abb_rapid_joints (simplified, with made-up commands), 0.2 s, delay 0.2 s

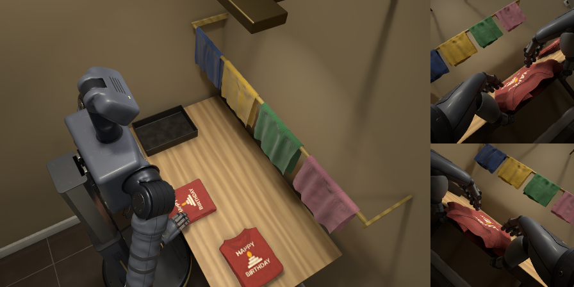R joints -33 25 -49 79 45 60 -35, 193 -110 813, 71 20 -68, 66 18 73, 73, tips 15 5 125, 21 91 126, 4 94 125, -12 90 122, -27 91 108. L joints -16 26 -74 78 -119 -62 134, 206 26 814, 66 -31 -68, -62 28 -73, 73, tips 15 -4 125, 21 -91 126, 4 -93 126, -12 -91 121, -28 -92 108. Torso joints 881. Base. Camera -44 -658 2248, 36 47 -81, 83 -56 4
T_ROB_R: MoveAbsJ [-32.6,25.4,-49.2,78.9,45.4,60.1,-34.7], v10, fine, tool0;
T_ROB_R: g_MoveTo 72.7;
T_ROB_R: Set_thumb [15.4,4.9,124.7];
T_ROB_R: Set_index [20.7,91.3,125.6];
T_ROB_R: Set_middle [4.0,94.0,125.2];
T_ROB_R: Set_ring [-12.1,89.7,121.6];
T_ROB_R: Set_little [-27.5,91.1,108.1];
T_ROB_L: MoveAbsJ [-16.0,25.7,-73.6,78.0,-118.7,-61.8,133.7], v10, fine, tool0;
T_ROB_L: g_MoveTo 72.7;
T_ROB_L: Set_thumb [15.0,-4.2,124.9];
T_ROB_L: Set_index [20.9,-90.6,125.7];
T_ROB_L: Set_middle [4.1,-93.2,125.6];
T_ROB_L: Set_ring [-12.5,-90.8,121.5];
T_ROB_L: Set_little [-27.9,-92.4,108.1];
Set_torso [880.7];
Set_base [0.0,0.0,0.0];

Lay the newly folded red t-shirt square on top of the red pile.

T_ROB_R: MoveAbsJ [-34.9,26.6,-47.5,84.0,48.2,54.8,-38.1], v150, fine, tool0;
T_ROB_R: g_MoveTo 62.8;
T_ROB_R: Set_thumb [15.3,8.8,124.8];
T_ROB_R: Set_index [20.7,85.9,125.7];
T_ROB_R: Set_middle [4.1,85.9,125.2];
T_ROB_R: Set_ring [-12.1,83.1,121.6];
T_ROB_R: Set_little [-27.5,85.1,108.8];
T_ROB_L: MoveAbsJ [-17.5,27.2,-72.0,82.9,-115.0,-57.4,128.8], v100, fine, tool0;
T_ROB_L: g_MoveTo 63.7;
T_ROB_L: Set_thumb [15.0,-7.5,124.8];
T_ROB_L: Set_index [20.9,-86.5,125.7];
T_ROB_L: Set_middle [4.1,-85.3,125.6];
T_ROB_L: Set_ring [-12.5,-83.0,121.5];
T_ROB_L: Set_little [-27.9,-85.4,109.6];
